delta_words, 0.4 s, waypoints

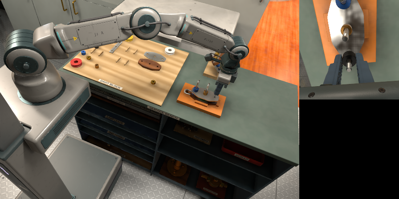R 353 681 656, 0 100 -1, 41 1 91, 23. Base. Camera 1585, 6 76 65, 100 -7 0

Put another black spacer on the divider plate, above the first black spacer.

R right 1 down 29 near 1 open 15 B500500500
